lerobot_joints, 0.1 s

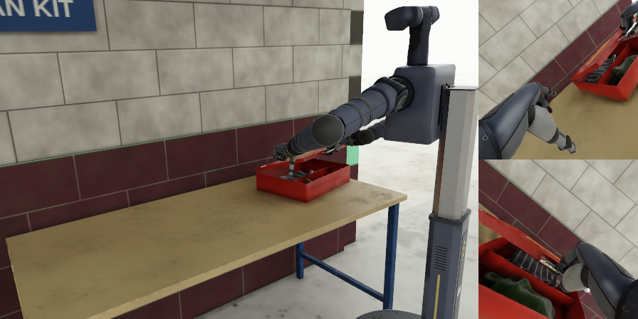R joints 40 53 -84 123 -27 -73 97, 501 -189 211, 56 -2 -83, 83 -4 56, 0, tips 14 40 124, 20 46 124, 5 41 121, -12 43 119, -27 49 109. L joints 26 79 -56 125 11 -17 58, 468 238 257, 38 -23 -90, -76 47 -44, 72, tips 15 12 123, 15 -105 124, 7 -44 74, -10 -40 67, -21 -39 60. Torso joints 872. Base. Camera -425 1528 697, 64 -72 -25, -75 -66 -4
{"right_j1.pos": 40.4, "right_j2.pos": 53.3, "right_j3.pos": -84.2, "right_j4.pos": 122.9, "right_j5.pos": -26.8, "right_j6.pos": -72.6, "right_j7.pos": 97.0, "right_grip.pos": 0, "right_thumb_x.pos": 14.0, "right_thumb_y.pos": 39.6, "right_thumb_z.pos": 123.9, "right_index_x.pos": 20.1, "right_index_y.pos": 45.8, "right_index_z.pos": 123.9, "right_middle_x.pos": 4.5, "right_middle_y.pos": 41.4, "right_middle_z.pos": 121.0, "right_ring_x.pos": -11.9, "right_ring_y.pos": 43.5, "right_ring_z.pos": 119.4, "right_little_x.pos": -26.8, "right_little_y.pos": 49.5, "right_little_z.pos": 108.8, "left_j1.pos": 26.2, "left_j2.pos": 78.9, "left_j3.pos": -56.3, "left_j4.pos": 125.1, "left_j5.pos": 11.1, "left_j6.pos": -17.0, "left_j7.pos": 58.4, "left_grip.pos": 75, "left_thumb_x.pos": 14.7, "left_thumb_y.pos": 12.3, "left_thumb_z.pos": 122.9, "left_index_x.pos": 14.7, "left_index_y.pos": -105.3, "left_index_z.pos": 123.8, "left_middle_x.pos": 6.6, "left_middle_y.pos": -43.9, "left_middle_z.pos": 74.4, "left_ring_x.pos": -9.8, "left_ring_y.pos": -40.3, "left_ring_z.pos": 66.5, "left_little_x.pos": -20.9, "left_little_y.pos": -39.0, "left_little_z.pos": 59.8, "t1.pos": 871.6, "forward.pos": 0.0, "left.pos": 0.0, "turn_left.pos": 0.0}

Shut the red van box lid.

{"right_j1.pos": 41.8, "right_j2.pos": 52.3, "right_j3.pos": -83.3, "right_j4.pos": 119.3, "right_j5.pos": -24.6, "right_j6.pos": -69.8, "right_j7.pos": 96.7, "right_grip.pos": 0, "right_thumb_x.pos": 19.1, "right_thumb_y.pos": 69.8, "right_thumb_z.pos": 109.5, "right_index_x.pos": 19.3, "right_index_y.pos": 32.3, "right_index_z.pos": 117.1, "right_middle_x.pos": 4.5, "right_middle_y.pos": 42.8, "right_middle_z.pos": 120.9, "right_ring_x.pos": -12.0, "right_ring_y.pos": 43.9, "right_ring_z.pos": 119.8, "right_little_x.pos": -27.8, "right_little_y.pos": 49.7, "right_little_z.pos": 108.3, "left_j1.pos": 26.2, "left_j2.pos": 78.9, "left_j3.pos": -56.3, "left_j4.pos": 125.1, "left_j5.pos": 11.1, "left_j6.pos": -17.0, "left_j7.pos": 58.4, "left_grip.pos": 75, "left_thumb_x.pos": 14.8, "left_thumb_y.pos": 11.7, "left_thumb_z.pos": 123.1, "left_index_x.pos": 14.7, "left_index_y.pos": -104.9, "left_index_z.pos": 123.8, "left_middle_x.pos": 6.6, "left_middle_y.pos": -43.8, "left_middle_z.pos": 74.4, "left_ring_x.pos": -9.8, "left_ring_y.pos": -40.3, "left_ring_z.pos": 66.7, "left_little_x.pos": -20.6, "left_little_y.pos": -39.0, "left_little_z.pos": 59.9, "t1.pos": 871.3, "forward.pos": -0.1, "left.pos": 0.0, "turn_left.pos": 0.0}
